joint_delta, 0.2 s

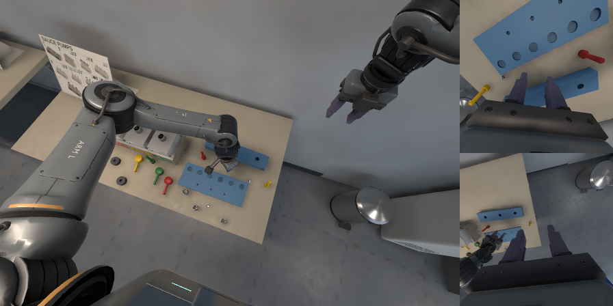R joints 125 20 -125 81 -74 36 -34, 570 -180 459, 0 0 -100, -2 -100 0, 46. L joints 79 23 -112 94 -65 -12 124, 430 108 121, 0 0 -100, 60 80 0, 38. Torso joints 509. Base. Head 19 69. Camera 213 18 867, 35 12 -93, 32 -95 0

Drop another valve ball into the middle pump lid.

R499501500501501499501500 L462423506432509488536500 T501 B500500500 E500499
